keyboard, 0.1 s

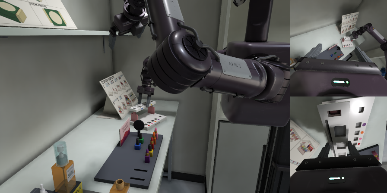R -14 445 1291, -16 97 -20, 79 0 -62, 58. L -72 15 774, -27 62 73, 78 -31 55, 110. Base. Camera 559, 0 29 96, 100 0 0

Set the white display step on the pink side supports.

R> f2 x7
